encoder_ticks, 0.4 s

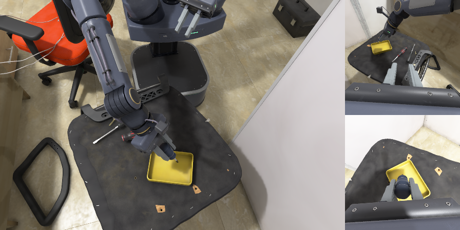R joints 19 63 23 54 -10 43 -57, 720 -199 659, 39 46 -80, 73 -69 -4, 30. L joints -23 19 19 129 49 -14 113, 399 -78 836, 56 -59 -57, -73 -69 0, 26. Torso joints 296. Camera 943 -278 1275, -48 17 -86, 25 97 6
2267,2768,2309,2663,1935,2541,1403,30,1784,2264,2265,3511,2611,1893,3333,26,296

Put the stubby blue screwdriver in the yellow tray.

2258,2885,2352,2511,1933,2589,1293,0,1784,2263,2266,3512,2611,1893,3333,26,297
